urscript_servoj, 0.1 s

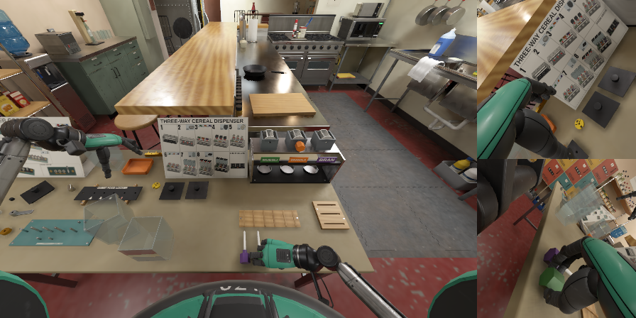R joints -28 35 -19 113 80 -46 -98, 225 -79 824, 24 32 -92, 0 94 33, 27, tips 15 25 124, 24 67 126, 7 67 125, -10 40 62, -21 39 56. L joints 6 50 12 106 65 -79 -19, 454 385 1065, 1 1 -100, -90 43 0, 96, tips 15 12 123, 21 -106 124, 4 -106 125, -13 -107 122, -28 -104 102. Torso joints 397. Base. Head 0 45. Camera 87 0 1457, 70 0 -71, 0 -100 0
servoj([-0.4899, 0.6066, -0.3251, 1.9690, 1.4028, -0.8021, -1.7028]) # right
rq_move(183) # right
set_thumb([0.015, 0.025, 0.124]) # right
set_index([0.024, 0.067, 0.126]) # right
set_middle([0.007, 0.067, 0.125]) # right
set_ring([-0.010, 0.040, 0.062]) # right
set_little([-0.021, 0.039, 0.056]) # right
servoj([0.0986, 0.8651, 0.2121, 1.8565, 1.1289, -1.3830, -0.3346]) # left
rq_move(0) # left
set_thumb([0.015, 0.012, 0.123]) # left
set_index([0.021, -0.106, 0.124]) # left
set_middle([0.004, -0.106, 0.125]) # left
set_ring([-0.013, -0.107, 0.122]) # left
set_little([-0.028, -0.104, 0.102]) # left
set_torso([0.397])
set_base([0.000, 0.000, 0.0000])
set_head([-0.0012, 0.7839])

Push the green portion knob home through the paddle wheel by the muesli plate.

rq_move(223) # right
set_thumb([0.017, 0.041, 0.120]) # right
set_index([0.023, 0.057, 0.124]) # right
set_middle([0.006, 0.060, 0.123]) # right
set_ring([-0.010, 0.040, 0.060]) # right
set_little([-0.021, 0.040, 0.055]) # right
set_base([0.000, 0.000, 0.0001])
set_head([-0.0024, 0.7831])
